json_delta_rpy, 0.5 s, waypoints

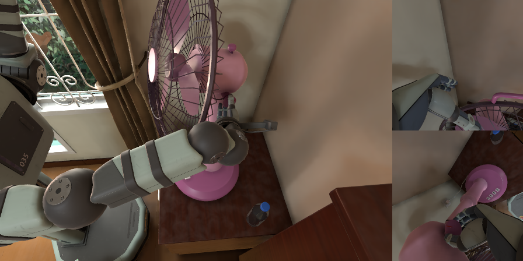R 661 70 1107, 14 98 13, 5 13 -99, 27, tips 14 21 104, 18 63 106, 3 58 105, -11 56 103. L 542 249 1416, 39 -52 -76, -72 -69 9, 81, tips 13 10 103, 18 -89 104, 3 -89 105, -11 -90 102. Camera 544 -311 1514, 4 59 -81, 100 -8 -1

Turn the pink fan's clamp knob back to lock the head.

{"right": {"position": {"x": 1.4, "y": -9.0, "z": -0.5}, "rotation": {"roll": -0.6, "pitch": 0.2, "yaw": 0.0}, "grip": 0.41, "thumb": {"thumb_x": -0.2, "thumb_y": -4.2, "thumb_z": 0.2}, "index": {"index_x": -1.4, "index_y": 3.9, "index_z": 0.0}, "middle": {"middle_x": 0.0, "middle_y": 4.5, "middle_z": 0.2}, "ring": {"ring_x": 0.0, "ring_y": 4.8, "ring_z": 0.0}}, "left": {"position": {"x": 0.1, "y": -0.1, "z": -0.1}}}
